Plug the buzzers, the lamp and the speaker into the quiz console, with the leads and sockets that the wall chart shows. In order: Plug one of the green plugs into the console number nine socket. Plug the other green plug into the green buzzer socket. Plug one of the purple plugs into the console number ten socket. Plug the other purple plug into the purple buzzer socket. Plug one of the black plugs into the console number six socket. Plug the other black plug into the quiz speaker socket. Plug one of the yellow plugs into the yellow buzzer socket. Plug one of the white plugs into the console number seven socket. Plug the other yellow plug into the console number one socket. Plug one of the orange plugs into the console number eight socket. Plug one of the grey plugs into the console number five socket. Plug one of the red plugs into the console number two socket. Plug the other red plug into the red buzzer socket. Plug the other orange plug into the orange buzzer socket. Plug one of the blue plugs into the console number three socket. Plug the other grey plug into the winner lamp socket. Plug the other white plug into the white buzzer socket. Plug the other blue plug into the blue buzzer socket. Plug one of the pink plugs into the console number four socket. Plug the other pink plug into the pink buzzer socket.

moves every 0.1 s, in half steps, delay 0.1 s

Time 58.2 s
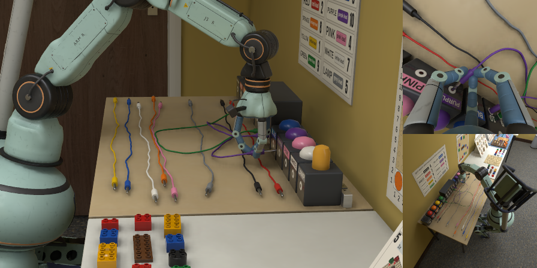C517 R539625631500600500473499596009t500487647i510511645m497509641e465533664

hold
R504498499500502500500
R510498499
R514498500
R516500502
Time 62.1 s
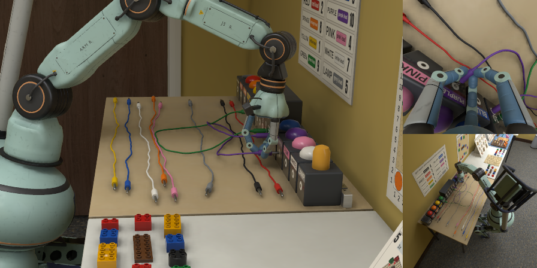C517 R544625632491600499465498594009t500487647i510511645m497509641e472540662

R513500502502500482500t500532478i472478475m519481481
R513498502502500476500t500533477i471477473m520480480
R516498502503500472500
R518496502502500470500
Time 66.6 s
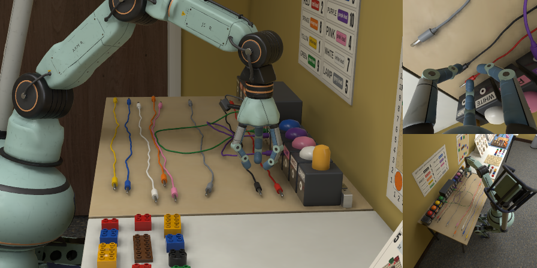C517 R538621599501600501593499536032t500476647i520512647m480512647e468540648

R498504480500526506500
R497502486500518503500
R499502490499512501500
hold
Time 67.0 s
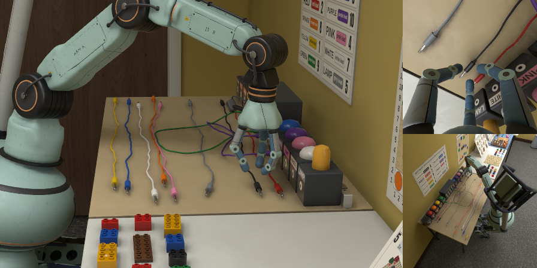C517 R538621595497600501598503520032t500476647i520512647m480512647e470544644

hold
hold
R503510503
R507520504
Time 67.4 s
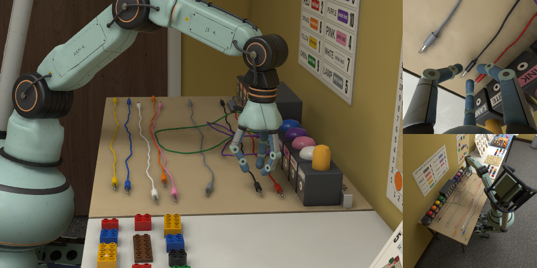C517 R538622595497600501598503518032t500476647i520512647m480512647e470544644

R508530506
R508536506500500503500
R506534503
R503528500500500500500
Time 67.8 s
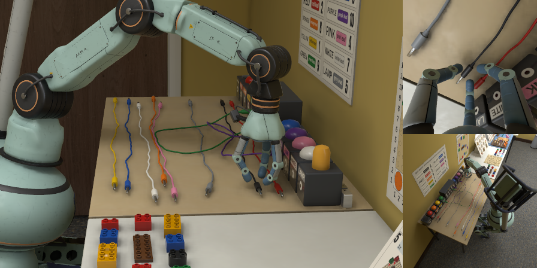C517 R540629596495600501598504518032t500476647i520512647m480512647e472546644

R500522500
R500514500
hold
hold
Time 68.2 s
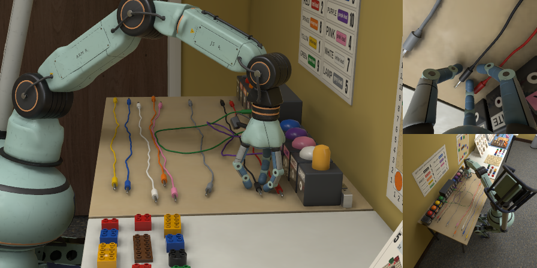C517 R540632596496600501598503518031t500476647i520512646m480511646e473548643

Rt500506500i496498501m504498501
hold
R499508501t500506499i496498500
Rt500506500i495497500m505498500
Rt500505500i495497500m505498500
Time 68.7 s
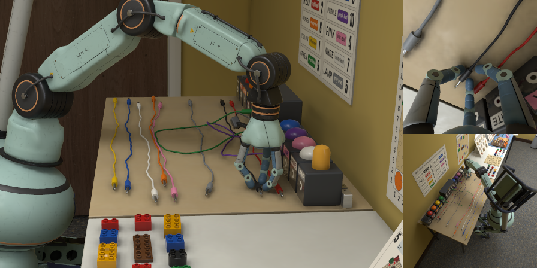C517 R540631596497600501598503518023t500481647i517510647m483509647e473547643

Rt500505500
Rt500499499i495497500m499500500
Rt500499499i495497500m499500500
Ri495496499
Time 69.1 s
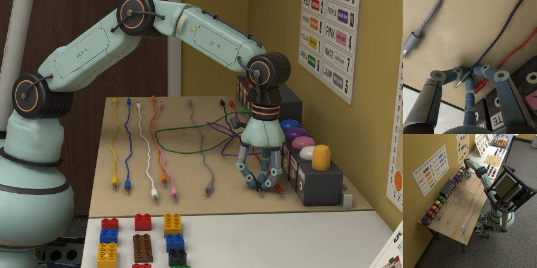C517 R540631596497600501598503518017t500484647i514509647m485509647e473547643

Rt500501500i499499500m501500500
Rt500513494i487492492m515492492
Rt500524486i474484479m528484480
Rt500531479i466479468m534480470
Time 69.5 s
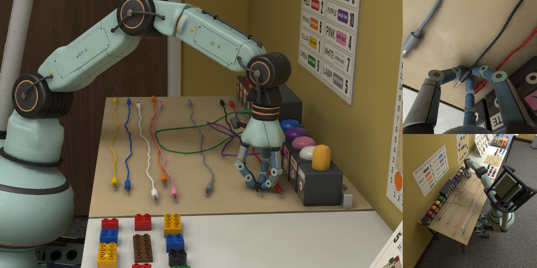C517 R540632597496600501598503518014t500483647i511507646m487508646e473547643

Ri469479470m525482477
Ri470479472m521481480
Ri471479472m520480480
Rt500528482i470480471m524481476
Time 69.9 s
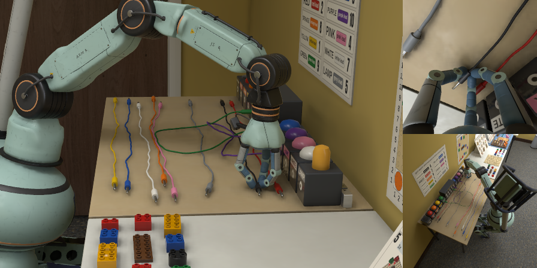C517 R540632596496600501598504518006t500486645i507507644m496507642e473548643

hold
hold
R496490507
R491474517500498500500
R485452528500488500500t500526484i472481474m522482479
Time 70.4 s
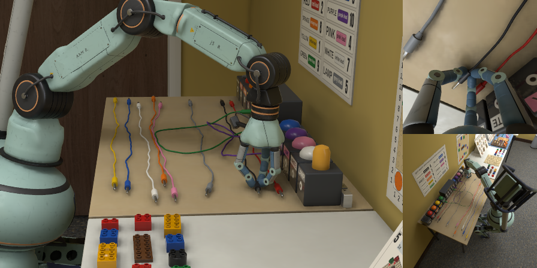C517 R539631597496600501598504518006t500486645i506507644m496507642e473547644

R481436535501476499500t500521488i478484482m516486486
R476428545501468499500t500520489i479485483m516486487
R475426552500464500500
R476436565501462501500t500522488i477484481m517485485
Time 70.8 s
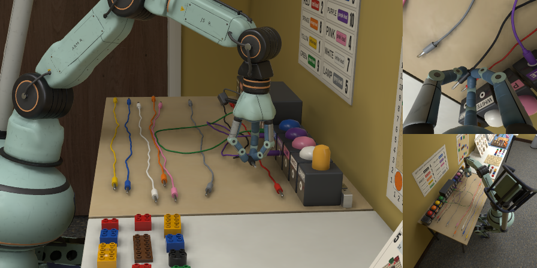C517 R535619604497600501594503533006t500486645i507507644m495507642e467538651

R479450576503460500500t500525485i474482477m521484481
R483470586503460500500t500527483i471480473m523482478
R485484594501462501500t500529481i470479471m525481476
R488498597501462501500t500527483i472481474m523482479
